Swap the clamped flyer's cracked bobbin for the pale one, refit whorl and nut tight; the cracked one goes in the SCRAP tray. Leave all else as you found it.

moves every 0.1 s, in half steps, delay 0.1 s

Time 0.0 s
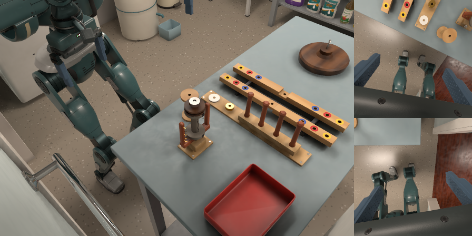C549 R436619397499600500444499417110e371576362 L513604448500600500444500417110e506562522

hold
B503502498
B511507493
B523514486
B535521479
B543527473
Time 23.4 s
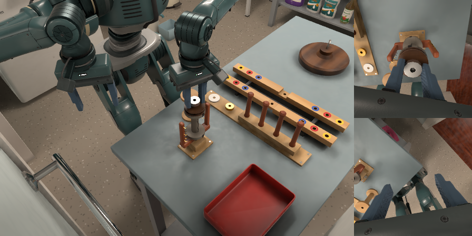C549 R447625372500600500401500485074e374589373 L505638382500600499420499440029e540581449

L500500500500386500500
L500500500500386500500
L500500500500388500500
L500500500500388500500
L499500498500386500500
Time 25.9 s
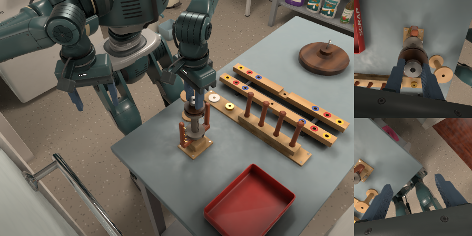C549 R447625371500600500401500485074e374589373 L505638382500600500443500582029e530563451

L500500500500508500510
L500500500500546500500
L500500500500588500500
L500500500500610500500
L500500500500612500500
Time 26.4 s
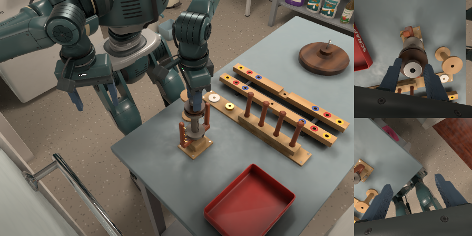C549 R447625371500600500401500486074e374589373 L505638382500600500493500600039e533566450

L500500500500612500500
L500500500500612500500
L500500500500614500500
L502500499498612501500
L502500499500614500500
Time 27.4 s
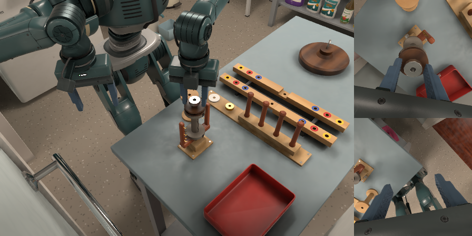C549 R447625372500600500401500486074e374589373 L505638382500600500594500467039e538575450

L500500500500612500500
L500500500498612501500
L502500499498612501500
L500500500500612500500
L500500500499612498500
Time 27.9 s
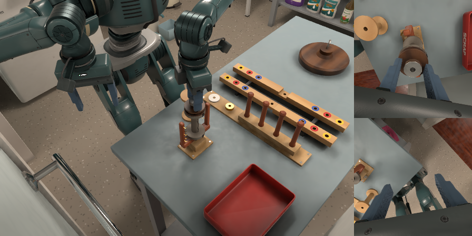C549 R447625371500600500401500486074e374589373 L505638382500600499519500402039e539579450

L500502500500612500500
L500500500500614500500
L500500500500614500500e500502500
L500500500499612498500
L500500500499612498500
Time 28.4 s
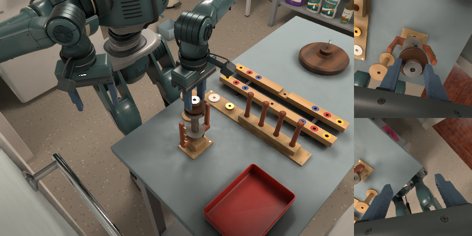C549 R447625371500600500401500486074e374589373 L505638382500600499418499442039e540581449

L500500500500612500500
L500500500502598499479
L502500499500520500500
L500500500500438500500
L500500500500396500500
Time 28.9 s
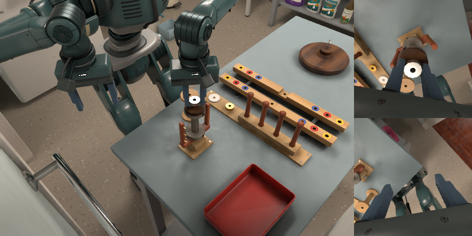C549 R447625371500600500401500486074e374589373 L505638382500600499403500477027e540583449

L500500500500386500500
L500500500500386500500
L500500500500386500500
L500500500501388502500
L500500500501388502500e496484501
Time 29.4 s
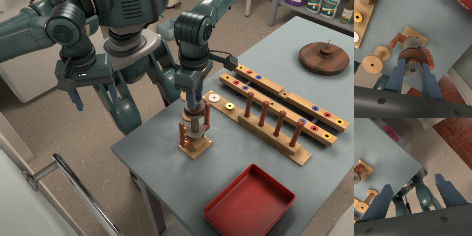C549 R447625372500600500401500485074e374589373 L505638382500600499461500408027e540581449

L499500498500388500500
L499500498500388500500
L499500498500386500500
L499500498500388500500
L499500498500388500500
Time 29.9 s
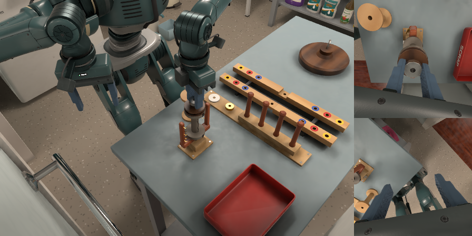C549 R447625372500600500401500485074e374589373 L506638382500600500567500426027e539577450

L499500498500386500500
L499500498500386500500
L499500498500388500500
L499500498498386501500
L499498498498386501500e491478501
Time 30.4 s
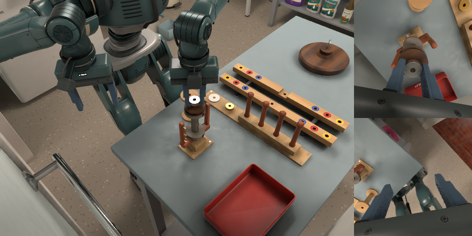C549 R447625372500600500401500486074e374589373 L505638382500600500598500521027e537573450

L500498497500386500500
L500498497500388500500
L500496497500388500500
L500496497500386500500
L499496498500386500500
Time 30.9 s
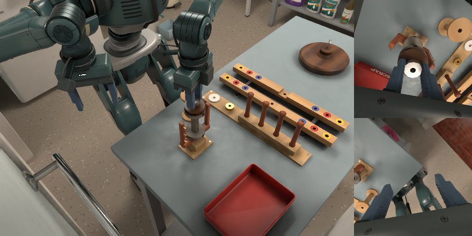C549 R447625372500600500401500485074e374589373 L505638382500600500541500591027e535569450

L500494500500386500500
L500496500500388500500
L500496500500396500500e481476504
L500498500500434500500
hold
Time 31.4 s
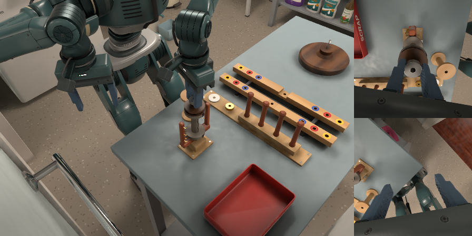C549 R447625371500600500401500486074e374589373 L505637382500600499446501584027e531564451

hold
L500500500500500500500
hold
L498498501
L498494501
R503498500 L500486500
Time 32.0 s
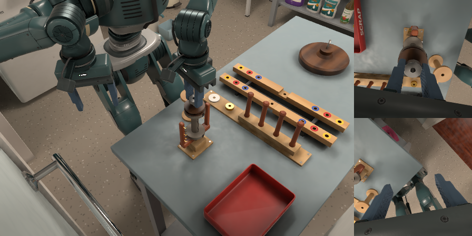C549 R447625371500600500401500486074e374589373 L505637382500600500443500582027e530563451

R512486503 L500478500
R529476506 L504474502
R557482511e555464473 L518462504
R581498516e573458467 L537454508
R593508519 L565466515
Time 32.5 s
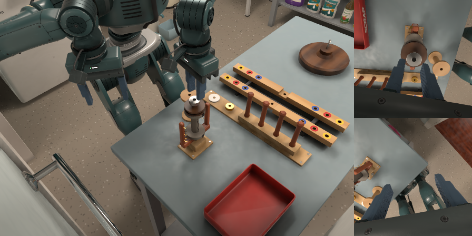C549 R456622373500600500401500486074e380585369 L508629383500600499443501582025e531560453

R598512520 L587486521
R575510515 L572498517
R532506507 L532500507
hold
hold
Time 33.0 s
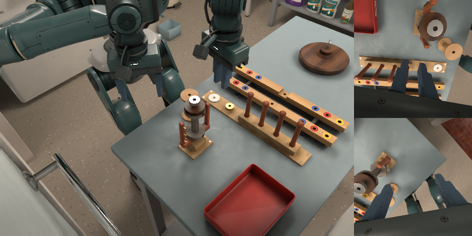C549 R473624377500600500401500486074e400578363 L523626386500600499443500582018e539558459

hold
hold
R482502496 L480502497500516500526
R460502492 L459504490500532500500
R442504488 L441506486500538500500
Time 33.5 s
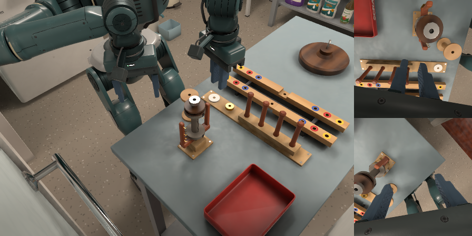C549 R469625376500600500401500486074e395580364 L518626385500600500452500588028e537559457

R436504487 L434508484500536500500
R447504489 L445518488500536500500
R464502491 L463528492500538500500
R482500496 L482538496500538500500
L493538497498536501500
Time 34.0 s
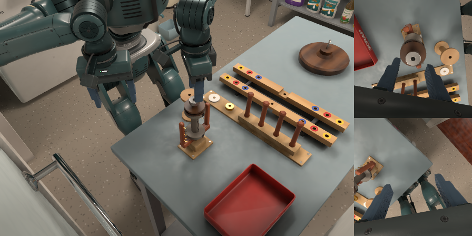C549 R458625373501600500401501486074e384584367 L506631382500600500482500598044e532562452

L497534500498536501500
L500526500500534500500
L500516500500522500500
L499508498
L500504500
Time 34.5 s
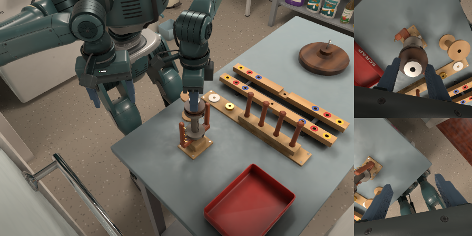C549 R457625373500600500401500486074e383585368 L505638382500600499509501600044e534567451

hold
hold
L502500499500500500471
hold
L500500500
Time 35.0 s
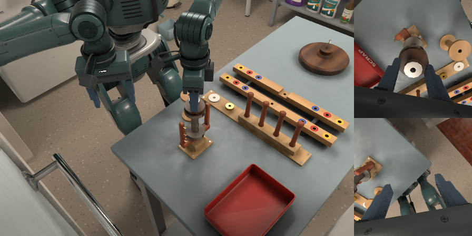C549 R457625373500600500401500486074e383585368 L506638382500600499509501600038e534567451

hold
hold
hold
L500500500500496500500
L500498500500484500500
L500498500500468500500
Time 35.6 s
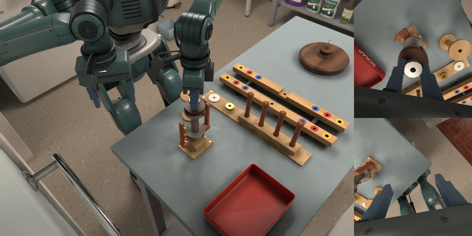C549 R457625373500600500401500486074e383585368 L506638382500600499508501600027e534567451

L500498500500458500500
L500498500500458500500
L500496500500460500500
L500496500500460500500
L500496500500460500500
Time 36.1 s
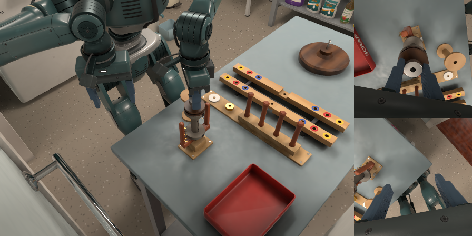C549 R457625373500600500401500486074e383585368 L506638382500600499478500598029e533566451

L500496500500462500500
L500494500500462500500
L500496500500466500500
L500498500500478500500
hold
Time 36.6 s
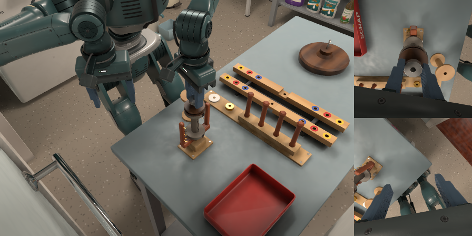C549 R457625373500600500401500486074e383585368 L506637382500600499444501583028e531564451

hold
L500494500
L500486500
L500478500
R501498502 L504472502
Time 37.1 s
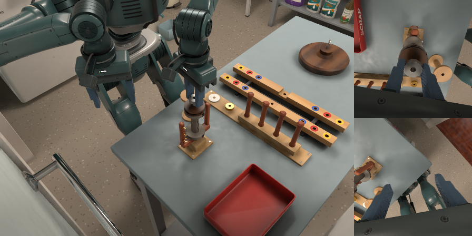C549 R457625373500600500401500486074e383585368 L506636382500600499443500582028e531563451

R512486503 L518460504
R529476506 L536454509
R558486512 L562466514
R583500516e582464478 L587484521
R597512519 L598496523
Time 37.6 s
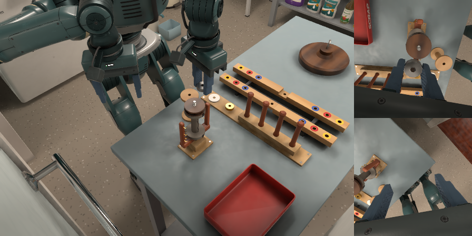C549 R466622375500600500401500486074e395579364 L515626384500600499443501582028e538559457

R600516519 L598500523
R598518520 L596500524
R598518520 L595500523
R594518518 L587500521
R584518518 L574502518
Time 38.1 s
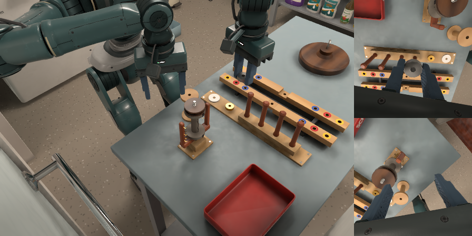C549 R493627380500600500401499486074e422575361 L542626391500600499443500582028e550560466

R561518513 L553500511
R535518507 L532500507
R516512501 L512500503502500499500
R507506500
hold
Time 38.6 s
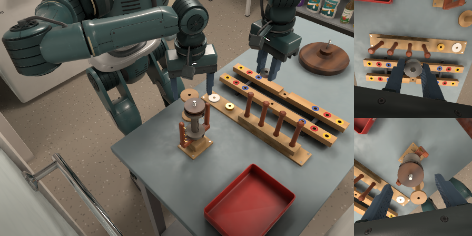C549 R504631383500600500401500486074e432576362 L552626393500600500443500582028e553562468

hold
hold
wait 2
R501516502e503500500 L500498500
R504532502e504506499
R504542502
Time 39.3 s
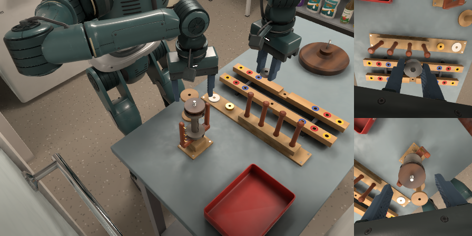C549 R505633383500600500401500486074e432576362 L552626393500600500443500582028e552562468

R501544502
R500536500
R499524498
R500514500
R500510500501500502500
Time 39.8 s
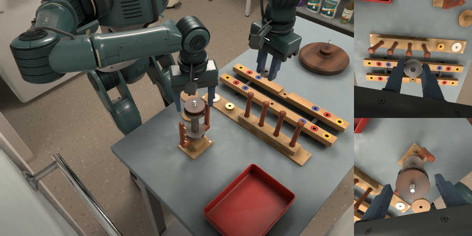C549 R505642383500600500401500486074e433580361 L552626393500600500443500582028e552562468

hold
hold
hold
R500500500500500500466
hold
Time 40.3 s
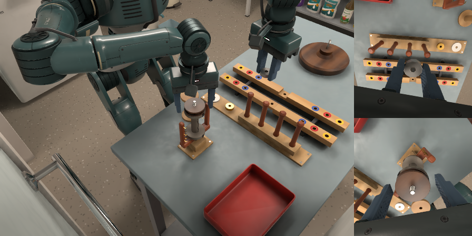C549 R505643383499600500401500486068e433581361 L552626393500600500443500582028e552562468

hold
hold
hold
hold
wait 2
R500480500
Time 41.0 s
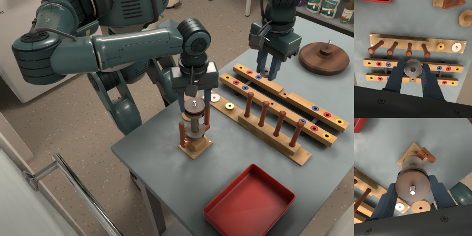C549 R505643383499600500401499486054e433581361 L552626393500600500443500582028e552562468

R500460500
R498446501500496500500
R491448504500492500500
R461470514500486500500
R430500526500478500500e440498492
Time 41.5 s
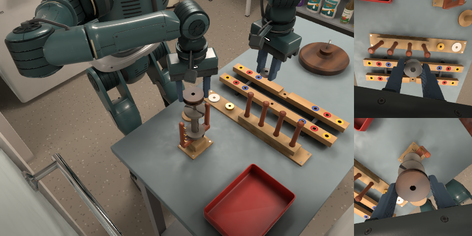C549 R502632384500600500402500480054e430577362 L552626393500600500443500582028e552562468

R419534531500474500500e433514489
R422560529500476500500e439526490
R438580523500476500500e455536493
R450592519500472500500e465542493
R463598514501470502500e484546494
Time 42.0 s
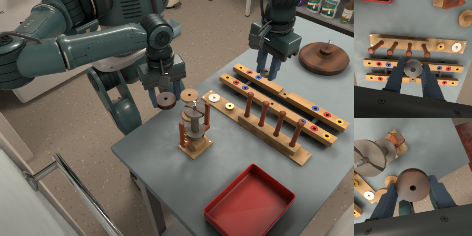C549 R483649391500600500410500457054e415584359 L552626393500600500443500582028e553562468

R473602510500470500500e492546496
R480606507500470500500
R486604505500472500500
R494590502500476500500
R498576501500482500500
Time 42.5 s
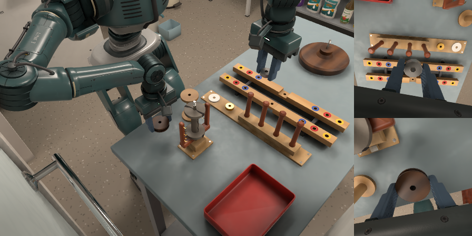C549 R478676393500600501424500435054e416597358 L552626393500600500443500582028e552562468

R500554500500490500500
R500532500
R500516500
R500508500499500498514
R500504500
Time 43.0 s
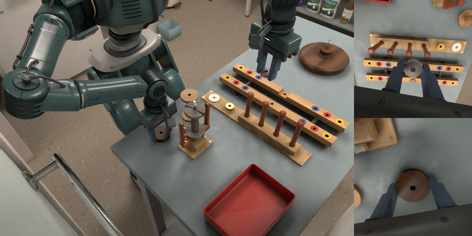C549 R478684393500600501427500431055e417601358 L552626393500600500443500582028e552562468

hold
hold
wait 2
R500480500
R500456500498502501500e496472498
R502430499494510499500e492460499 Le501500502
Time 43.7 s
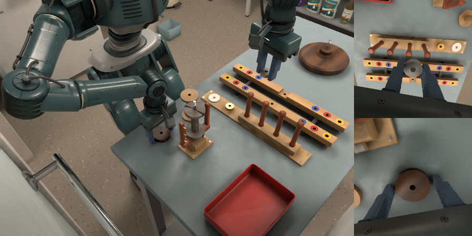C549 R478683393500600500427500431068e417601358 L552626393500600500443500582028e552562468

R505414496489520495500e490456500
R508404494488524494500
R511402492487526492500
R516406491485528493500
R520412490485530493500
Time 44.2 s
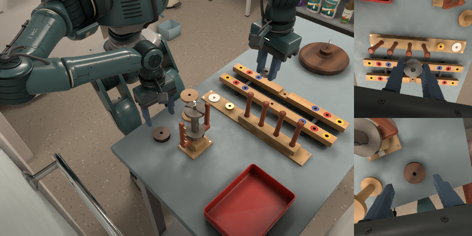C549 R480658392505599489415498447068e415587359 L552626393500600500443500582028e553562468

R527418490485528493500
R537422486488524494503e531452509
R549428482488524494500e541450512
R561432476488524494505
R572448473489522495500
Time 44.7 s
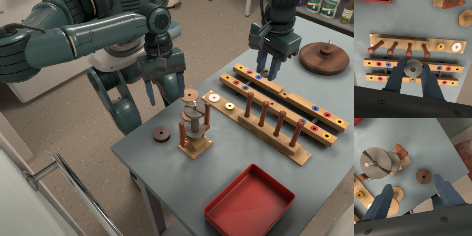C549 R490637388506597475405498470074e425575362 L552626393500600500443500582028e553562468

R573468475489520495500
R558490481489516495500
R533502488492512496500
R515506494
R509504496499502498500
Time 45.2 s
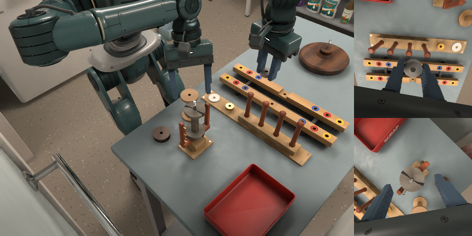C549 R504631383505594467401499484074e436572364 L552626393500600500443500582028e553562468

hold
hold
hold
R498520501
R498540501
